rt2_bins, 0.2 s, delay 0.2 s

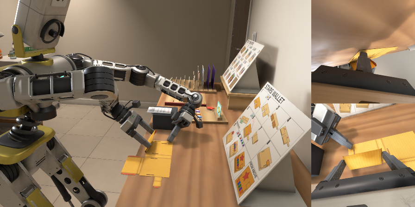R 427 98 43, 76 7 -65, 9 -100 1, 110. L 504 153 18, -41 -62 -66, 40 -78 48, 0. Base. Camera 635 -805 505, -19 93 -32, 98 20 1

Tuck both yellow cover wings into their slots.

0 131 129 127 127 151 128 0 128 128 128 128 128 128 255 128 128 128
